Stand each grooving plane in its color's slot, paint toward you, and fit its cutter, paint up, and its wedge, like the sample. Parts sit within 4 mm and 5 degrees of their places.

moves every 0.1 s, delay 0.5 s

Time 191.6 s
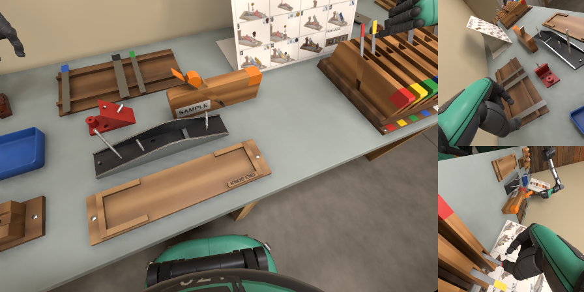C561 R597561358479582554407500464005t515532624i516561625m507544569r490541562l478540556e621537264 L395565335500600500409500459016t515475625i515432625m507457574r490459566l479461560e383540249

R490495483485514500500r500499501 L500527500e499507497
R491495483486514499500 L500514500500500500500
R491496484486513499500
R490495484486513499500
R490496485486512499500
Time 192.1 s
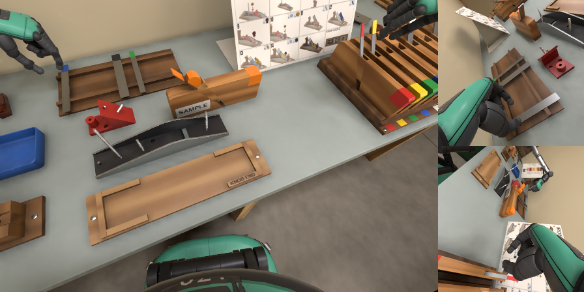C561 R592557349492594534401496487006t515532624i516562625m507543573r490541565l478539559e623534260 L398583345500600500408500462016t515475625i515432625m507457574r490459566l479461560e391544260

R492497487488510500500
R495498491491507500500
R498498495495504500500
hold
hold
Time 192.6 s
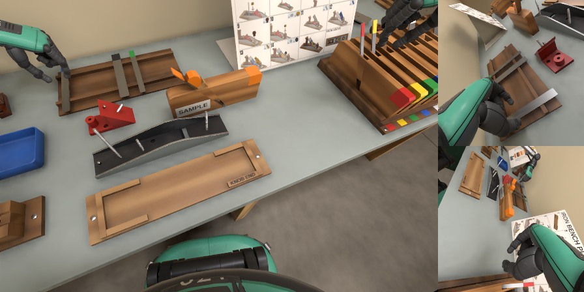C561 R588555340499599511401498511006t515532624i516562625m507544574r490540566l479539559e624531257 L398589345500600500408500462016t515475625i515432625m507457574r490459566l479461560e391546259

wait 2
L499508500
L499516501
L500520501
L500517501
L499510500
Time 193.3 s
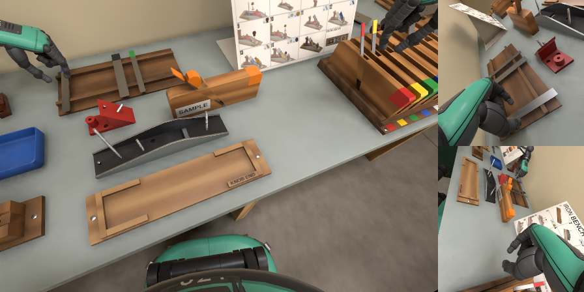C561 R586554336500600500402500520006t515532624i516562625m507544574r490540566l479539559e624530257 L398589345500600500408500462016t515475625i515432625m507457574r490459566l479461560e391546259

R500500499
hold
Lt500496500i500503500
Lt500494500i500505500
Lt500494500i500505500
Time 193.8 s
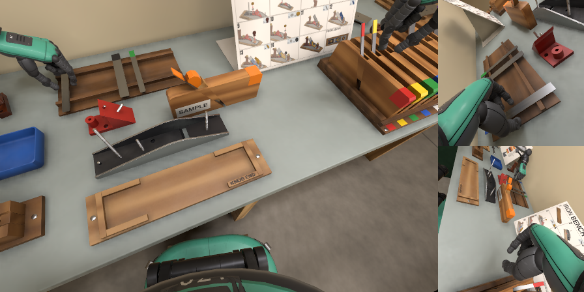C561 R586554336500600500402500520006t515532624i516562625m507544574r490540566l479539559e624530257 L398596345500600500408500462016t515475625i515432625m507457574r490459566l479461560e393548259

Lt500495500i501505500
Lt500495500i501505500
Lt499497500i500503500
Lt500496498i500504498r500500499l500500499
Lt500495498i500505498m500500497r500500497l500500497
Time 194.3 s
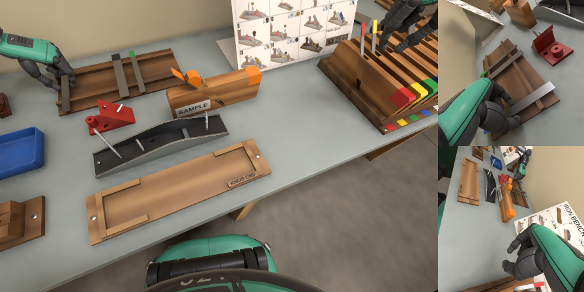C561 R586555336500600500402500520006t515532624i516562625m507544574r490540566l479539559e624530257 L397596345500600500408500462010t515471625i515435625m507457574r490459566l479461560e393548259

Lt501492498i501507498
Lm500500497r500500497l500500498
Lm500500497r500500497l500499498
Lm500500497l500499498
hold
Lm500500498r499499498
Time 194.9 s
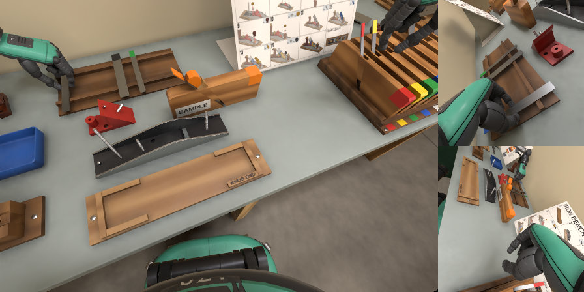C561 R586555336500600500402500520006t515532624i516562625m507544574r490540566l479539559e624530257 L397596345500600500408500462006t515468624i515438625m507457573r490459565l479461558e393548259

L501495499
L501486499
L503473500502498501500
L507461501505496503500
L512452501507494505500
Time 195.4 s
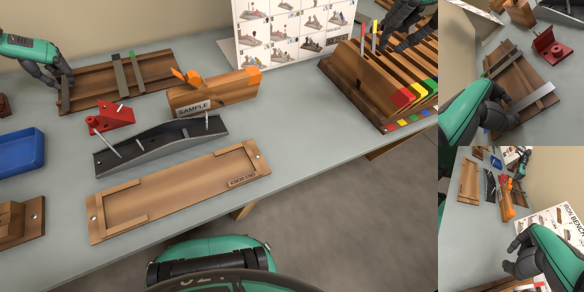C561 R586555336500600500402500520006t515532624i516562625m507544574r490540566l479539559e624530257 L397596345500600500408500462005t515467625i515438625m507456568r490459561l478460555e393548259

L515448502509493507500
L518447503510492508500
L521448504511492508500e490485491
L528454505511492508500
L536462508512491508500
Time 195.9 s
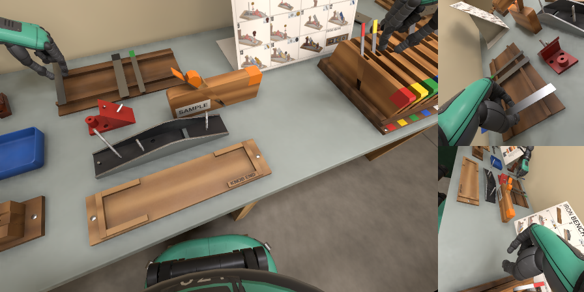C561 R586555336500600500402500520006t515532624i516562625m507544574r490540566l479539559e624530257 L399585346497600504409499458005t515467625i515438625m507456567r490459560l478460555e390547257

L545472512512491509500
L550482515512491509500
L553490516512491509500
L554493516512491509500
L554494516512491509500
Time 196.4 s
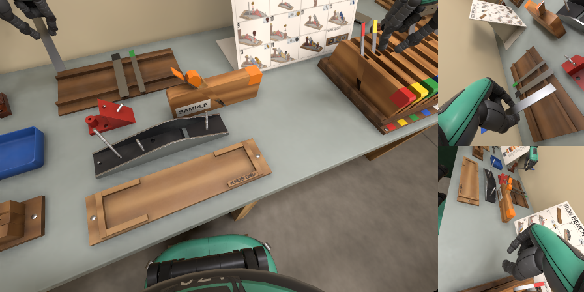C561 R586554336500600500402500520006t515532624i516562625m507544574r490540566l479539559e624530257 L410560349481596520416494445005t515467625i515438625m507456567r490459560l478460555e385540252

L554494516512491509500
L554494516512491508500e532497530
L553495516512492509500e536495530
L546496514511493508500
L536497511508494506500
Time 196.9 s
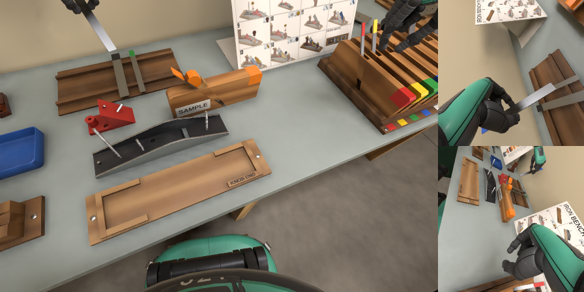C561 R586554336500600500402500520006t515532624i516562625m507544574r490540566l479539559e624530257 L435552357461586534427494431005t515467625i515438625m507456567r490459560l478460555e391539260

L522498507505496504500
L510499503
L502500500
hold
hold
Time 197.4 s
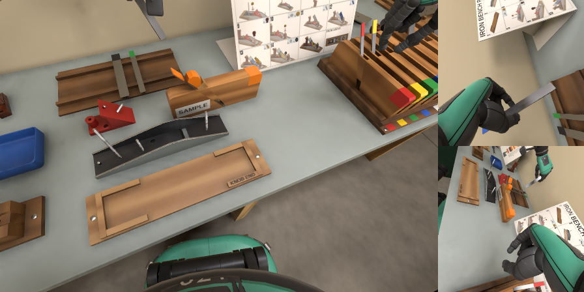C561 R586555336500600500402500520006t515532624i516562625m507544574r490540566l479539559e624530257 L459550366445572542438499421005t516467625i515438625m507456567r490459560l478460555e407538275

hold
hold
B500497497
B502489488
B503478475
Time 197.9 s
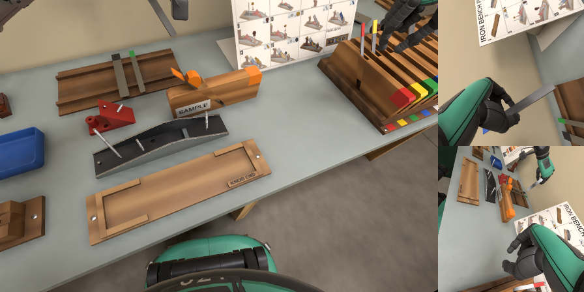C561 R586555336500600500402500520006t515532624i516562625m507544574r490540566l479539559e624530257 L463549367442569543441500420005t516467625i515438625m507456567r490459560l478460555e413538279

B504465461
B505454450
B506445441
B506440434
B506436429
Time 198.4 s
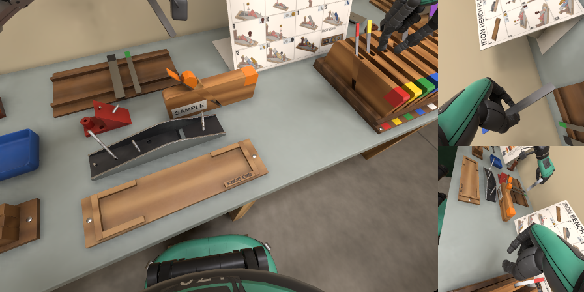C561 R586554336501600500402501520006t515532624i516562625m507544574r490540566l479539559e624530258 L463549367442569543440500420005t516467625i515438625m507456567r490459560l478460555e412538278

B506434427
B506435429
B506439433
B506446440
B505455450
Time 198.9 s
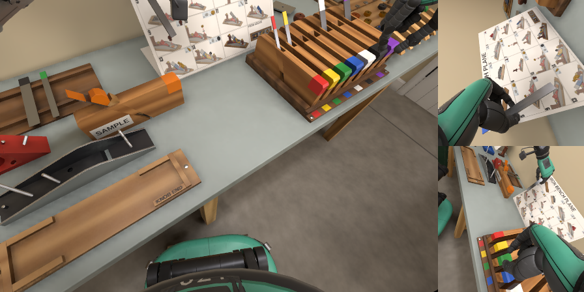C561 R586555336500600500402500520006t515532624i516562625m507544574r490540566l479539559e620530259 L463549367442569543440500420005t516467625i515438625m507456567r490459560l478460555e408538275

B504466462
B503477475
B502489488
hold
hold
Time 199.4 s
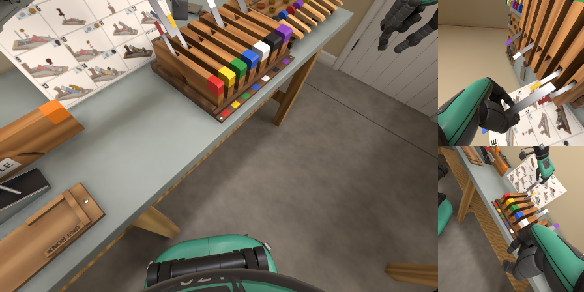C561 R586555336499600500402500520006t515532624i516562625m507544574r490540566l479539559e620530258 L463549367441569543440499420005t516467625i515438625m507456567r490459560l478460555e408538276

hold
hold
hold
hold
hold
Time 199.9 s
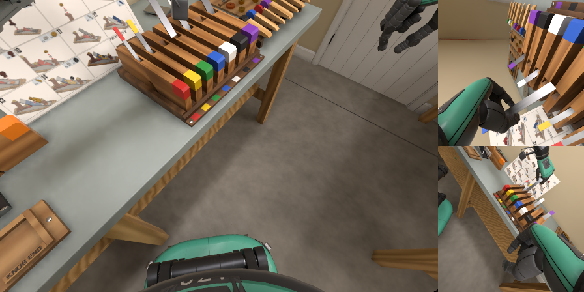C561 R586555336500600500402500520006t515532624i516562625m507544574r490540566l479539559e624530257 L463549367442569543441500420005t516467625i515438625m507456567r490459560l478460555e412538279

L499499509
L500500521
L501503533500501500500
L501507537
L501513527
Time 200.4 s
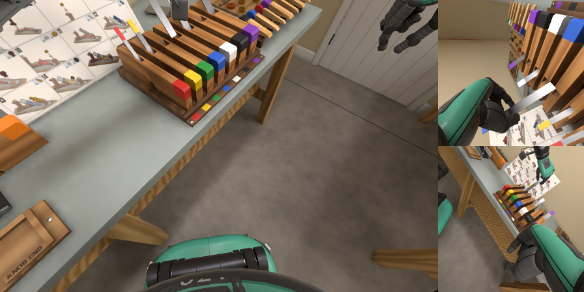C561 R586555336500600500402500520006t515532624i516562625m507544574r490540566l479539559e624530257 L463549367442569543440500420005t516467625i515438625m507456567r490459560l478460555e412538279

L500517512501501500500
L500513502
hold
hold
hold
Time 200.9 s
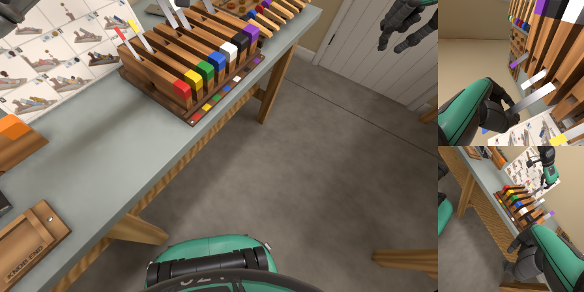C561 R586555336500600500402500520006t515532624i516562625m507544574r490540566l479539559e624530257 L463551380442569543440499420005t516467625i515438625m507456567r490459560l478460555e419537282

L499504502
L497507504
L497508504
L498504504
L499503504
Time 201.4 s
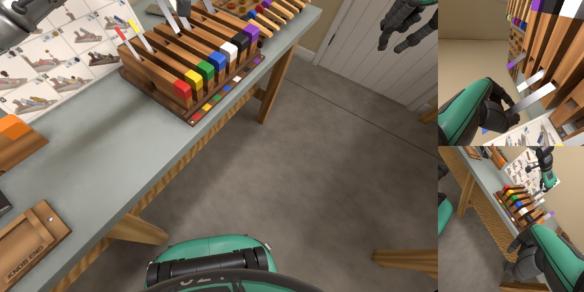C561 R586555336500600500402500520006t515532624i516562625m507544574r490540566l479539559e624530257 L463556382442569544439500420005t516467625i515438625m507456567r490459560l478460555e420539282

L499503503
L499503503
L499503503
L499503503
L500504502
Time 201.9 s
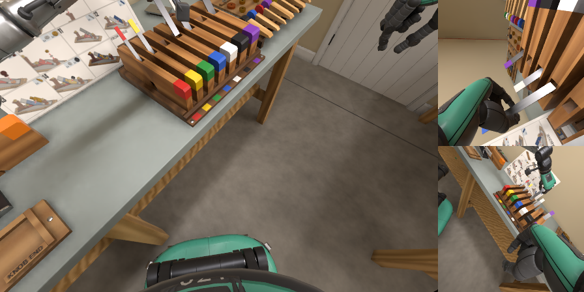C561 R586555336500600500402500520006t515532624i516562625m507544574r490540566l479539559e624530257 L462559384442569544439500420005t516467625i515438625m507456567r490459560l478460555e420540282

L501504500
L502504498
L503505496
L504506495
L503504496t499494498l501500499
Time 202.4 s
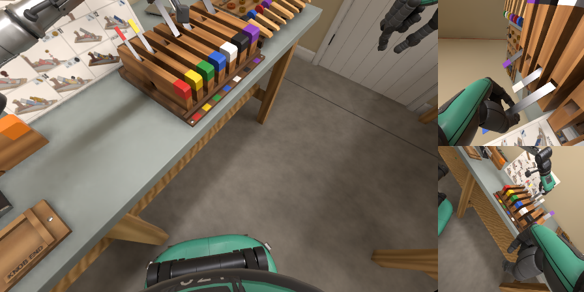C561 R586555336500600500402500520006t515532624i516562625m507544574r490540566l479539559e624530257 L461560385442569544439500420005t516467625i515438625m507456567r490459560l478460555e421540282

hold
hold
L502504498
L504508497
L507513495
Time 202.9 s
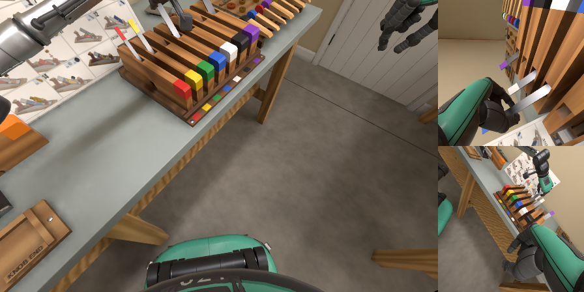C561 R586555336500600500402500520006t515532624i516562625m507544574r490540566l479539559e624530257 L463563384442569544439500420005t516467625i515438625m507456567r490459560l478460555e421542282

L509515493e500505499
L512518491
L512518491
L511516491
L508512493
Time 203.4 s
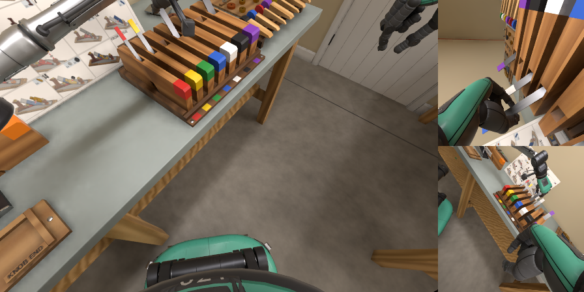C561 R586555336500600500402500520006t515532624i516562625m507544574r490540566l479539559e624530257 L464566383442569544439500420005t515467624i515438625m507456567r490459560l479459554e421543282

L504506496
hold
Lt501493498
hold
hold
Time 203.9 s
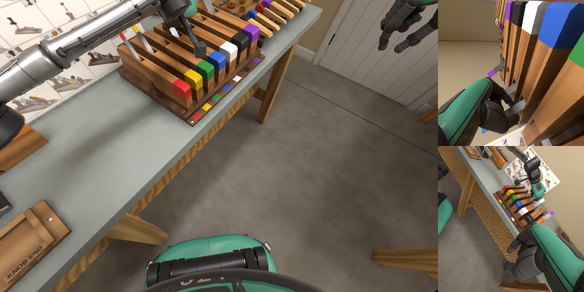C561 R586554336500600500402500520006t515532624i516562625m507544574r490540566l479539559e624530257 L469574379442569544439500420005t515467624i515438625m507456567r490459560l479459554e422547281

R489500503500499500500t500499500 Lt500497499i500503499
R476501508500497500500i500501500 L501498499t499500500i500501500
R461503514500496500500 L505492496499500499500t500501500i500499500
R452504517500495500500t500499500 L509482493498500497500t500502500i500498500
R446503518500494500500 L507468493494500493500t500502500i500498500
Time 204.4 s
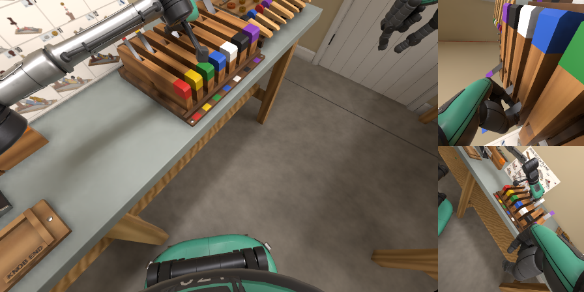C561 R586554336500600500402500520006t515532624i516562625m507544574r490540566l479539559e624530257 L470576378442569544439500420005t515467624i515438625m507456567r490459560l479459554e422548281

R445503518501494500500t500499500i499501500 L499460492491501489500t500505500i500496500m500500502r500500502l500500502
R445503519501494500500e471508535 L482466484489503488500m500499503r500502503
R445504519501494500500t500499500 L466479474490504489500m499499504r500502503
R445503519501494500500i500501500 L455489467491505491500t500501500m499500502r500501503l500500502
R445504519500494500500t500499500 L452495465491506493500m500500502e452502471
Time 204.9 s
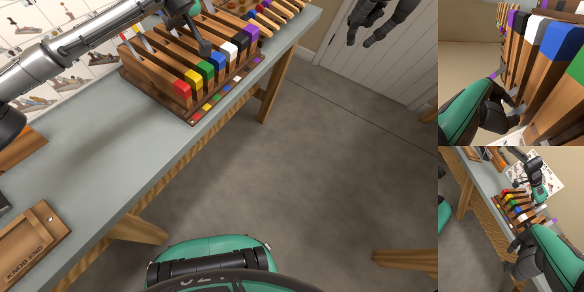C561 R569556342500600500401500514008t515531624i516563625m507544574r490540566l479539559e619536266 L473571377444571542439500420008t515469625i515437626m507456567r490459560l479459554e423547281

R445503519500494500500i500501500 L451497464492506494500m500500502r500500502l500500502
R445503519501494500500t501499500i500502500 L452497464492506494500m500500502r500500502
R446503518501494500500 L452497464492506494500m500500502
R446503518501494500500t500499500 L452497465491506494500r500499501l500501501
R447504519501494500500t500499500 L452498465491506494500m500500501
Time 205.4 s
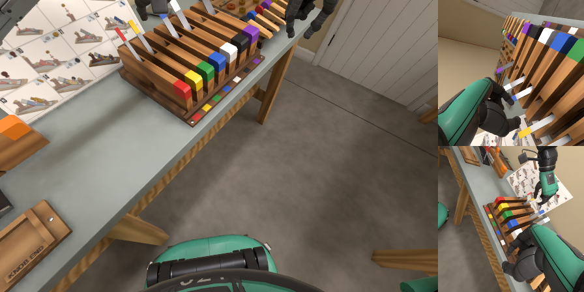C561 R542558351500600500400500503009t515529624i515564625m507544574r490540566l479539559e603541285 L460559365461586533434499425014t515473625i515433626m506456571r490460564l478460557e411544277

R449504519501495500500t500499500 L452498465491506494500l501501501
R458503515501496500500 L452498464492506493500
R469501510501497500500 L452497464492506493500
R485500506 L452497464492506494500
R495500502501499501500 L452497464491505494500
